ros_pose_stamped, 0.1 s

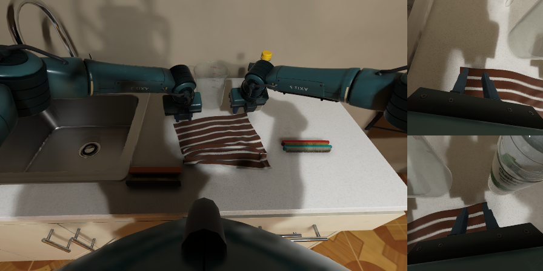R 643 -132 947, 42 6 -90, 14 -99 0, 33. L 601 71 946, 37 7 -93, 17 -99 -1, 32. Base. Head 0 48. Camera 108 0 1403, 67 0 -74, 0 -100 0
right_pose: {position: {x: 0.6434, y: -0.1322, z: 0.9473}, orientation: {x: -0.974, y: -0.066, z: -0.218, w: 0.015}}
right_gripper: {position: 0.0327}
left_pose: {position: {x: 0.6011, y: 0.0713, z: 0.9457}, orientation: {x: -0.978, y: -0.081, z: -0.191, w: 0.020}}
left_gripper: {position: 0.0317}
base: {forward: 0.0000, left: 0.0000, turn_left: 0.000}
head: {pan: 0.002, tilt: 0.838}

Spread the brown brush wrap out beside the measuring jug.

right_pose: {position: {x: 0.6434, y: -0.1323, z: 0.9443}, orientation: {x: -0.974, y: -0.067, z: -0.218, w: 0.015}}
left_pose: {position: {x: 0.6026, y: 0.0723, z: 0.9422}, orientation: {x: -0.978, y: -0.081, z: -0.191, w: 0.020}}
base: {forward: 0.0002, left: 0.0002, turn_left: 0.000}
head: {pan: 0.002, tilt: 0.836}
